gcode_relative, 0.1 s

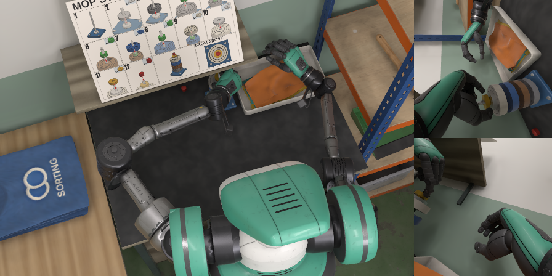R 710 -119 134, 62 71 -34, 27 21 94, 20, tips 15 29 124, 21 64 125, 4 65 125, -12 64 122, -28 67 109. L 611 51 170, 68 30 -67, -41 91 0, 22, tips 15 -21 124, 15 -73 125, 6 -44 74, -10 -40 66, -21 -39 60. Base. Camera -278 143 1709, 41 -1 -91, -12 -99 -4

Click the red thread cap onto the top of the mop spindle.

T2 G91 G1 X-10.9 Y-2.0 Z1.5 A0.0 B0.0 C0.0 S19.2
T2 M100 (thumb) 0.0 3.6 1.0
T2 M100 (index) 0.0 -3.8 1.0
T2 M100 (middle) 0.0 -0.2 1.6
T2 M100 (ring) -1.0 0.1 0.1
T2 M100 (little) 0.0 -1.0 1.0
